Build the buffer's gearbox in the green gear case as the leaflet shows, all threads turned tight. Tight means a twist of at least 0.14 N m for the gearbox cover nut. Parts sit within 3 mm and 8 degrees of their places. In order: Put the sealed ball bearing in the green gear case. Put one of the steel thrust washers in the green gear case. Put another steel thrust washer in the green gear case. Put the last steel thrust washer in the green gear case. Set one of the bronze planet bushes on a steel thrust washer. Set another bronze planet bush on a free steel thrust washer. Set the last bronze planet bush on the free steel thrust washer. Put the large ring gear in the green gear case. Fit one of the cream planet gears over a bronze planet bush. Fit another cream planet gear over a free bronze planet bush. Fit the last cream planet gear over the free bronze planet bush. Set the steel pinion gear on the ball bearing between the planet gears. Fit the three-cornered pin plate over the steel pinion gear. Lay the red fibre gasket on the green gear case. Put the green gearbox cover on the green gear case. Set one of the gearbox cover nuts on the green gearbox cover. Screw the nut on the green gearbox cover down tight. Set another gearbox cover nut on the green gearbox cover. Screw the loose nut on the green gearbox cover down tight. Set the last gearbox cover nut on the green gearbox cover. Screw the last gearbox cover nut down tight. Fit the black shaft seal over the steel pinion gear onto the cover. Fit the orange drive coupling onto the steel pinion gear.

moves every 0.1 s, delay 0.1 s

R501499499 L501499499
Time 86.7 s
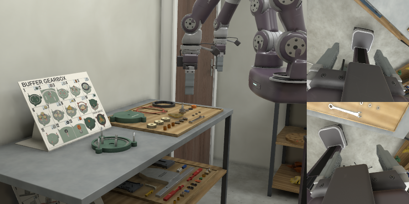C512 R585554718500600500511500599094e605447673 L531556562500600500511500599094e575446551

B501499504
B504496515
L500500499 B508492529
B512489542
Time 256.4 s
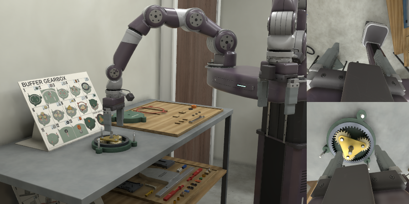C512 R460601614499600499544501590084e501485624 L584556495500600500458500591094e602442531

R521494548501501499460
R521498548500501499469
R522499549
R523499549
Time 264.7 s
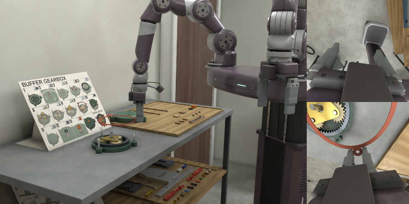C512 R485598622500600501501499600024e507475625 L584556495500600500458500591094e602442531

R491502469499494500500
R496502484
R499500495
hold
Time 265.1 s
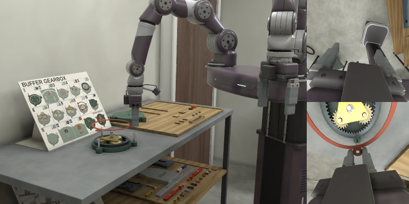C512 R481599608500600500493500600024e507478616 L584556495500600500458500591094e602442531

hold
hold
hold
hold
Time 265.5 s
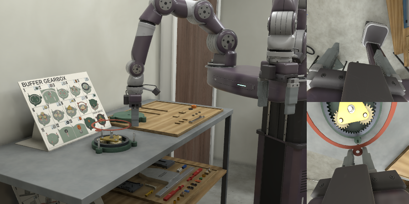C512 R481599607500600500493500600024e507478616 L584556495500600500458500591094e602442531

R501499502
hold
hold
hold
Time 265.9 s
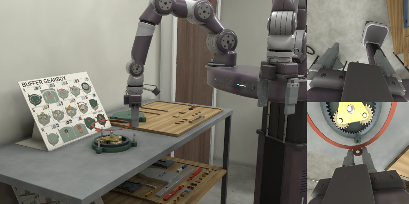C512 R481599608500600500493500600024e507478616 L584556495500600500458500591094e602442531

hold
R501511500
R501522500
R501518500
R501507501
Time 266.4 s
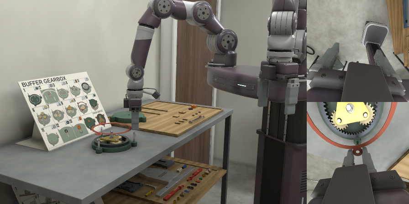C512 R481604608500600500493500600024e505482615 L584556495500600500458500591094e602442531

R502502501
hold
R501500500
R500501500
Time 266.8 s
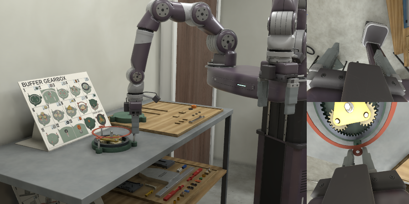C512 R481606608500600500493500600024e505484615 L584556495500600500458500591094e602442531

R500503500
R500504501
hold
hold
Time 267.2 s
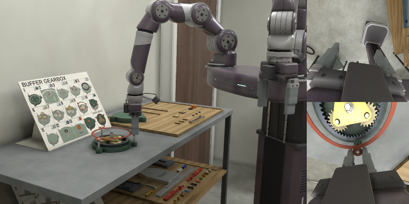C512 R481608608500600500493500600024e504485615 L584556495500600500458500591094e602442531

R501499500
hold
R500502500
R500514501
R501525501
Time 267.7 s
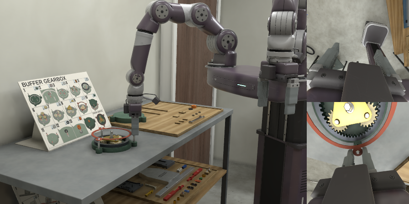C512 R481609608500600500493500600024e503488615 L584556495500600500458500591094e602442531

R501520500
R501509500
R501502501
hold
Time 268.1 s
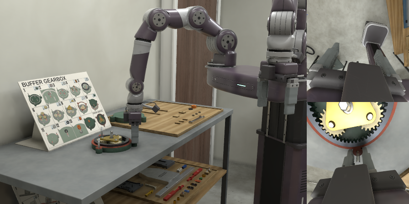C512 R481617608500600500493500600024e502493614 L583556495500600500458500591094e602442531

hold
hold
R501500500500500500510
R501500500500500500509
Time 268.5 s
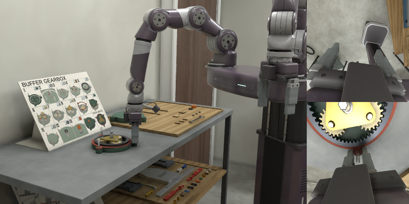C512 R481617608500600500493500600034e502493614 L584556495500600500458500591094e602442531

hold
hold
R500492501
R500479501
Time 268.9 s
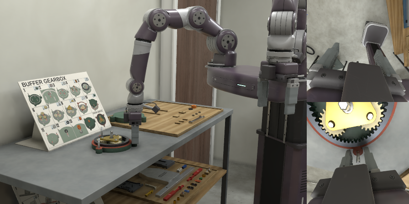C512 R481617608500600500493500600033e502493614 L584556495500600500458500591094e602442531

R501470501
R501469500
R501470507500502500500
R502474520500505500500
